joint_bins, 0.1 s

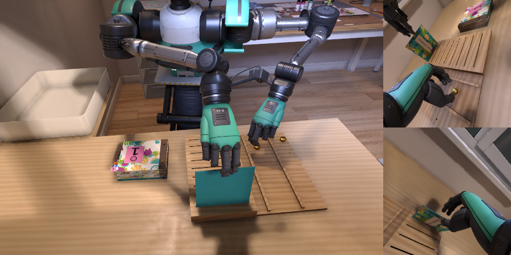R joints 112 -11 -94 52 -115 66 -121, 644 178 177, 10 2 -100, 98 19 10, 12, tips 15 33 124, 24 60 125, 6 60 125, -10 40 66, -21 39 60. L joints 88 101 -88 135 82 -42 3, 410 288 56, 1 0 -100, -85 53 -1, 30, tips 15 -24 125, 23 -69 126, 6 -69 125, -10 -40 66, -22 -39 59. Torso joints 173. Base. Camera 990 154 570, -76 -11 -64, -12 99 -3

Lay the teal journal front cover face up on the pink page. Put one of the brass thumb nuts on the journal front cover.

127 128 127 129 127 127 129 33 128 128 128 128 128 128 128 128 128 128 128 128 128 128 128 128 128 128 128 128 128 128 79 128 128 128 128 128 128 128 128 128 128 128 128 128 128 128 128 128 128 128
